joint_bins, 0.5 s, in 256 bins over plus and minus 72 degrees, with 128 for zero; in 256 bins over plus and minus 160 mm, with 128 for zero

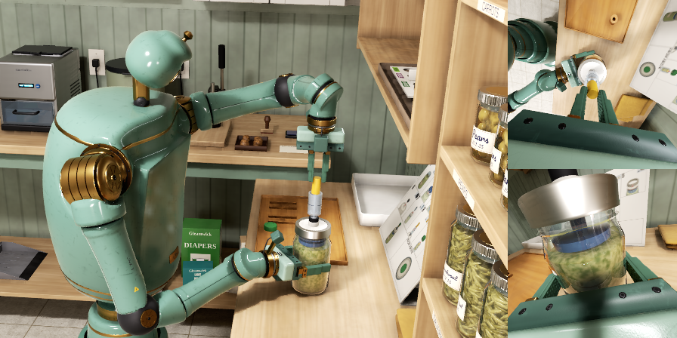R joints 23 5 -56 95 -26 -25 -127, 489 129 79, 75 65 -10, 66 -75 0, 98. L joints 112 30 -83 96 148 -126 35, 483 123 307, -1 -2 -100, 98 21 -1, 20. Torso joints 303. Base. Camera 710 -1368 901, -23 90 -36, 96 26 3

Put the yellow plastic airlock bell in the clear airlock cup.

128 128 128 128 128 128 128 203 121 129 128 131 119 133 126 33 127 128 128 128
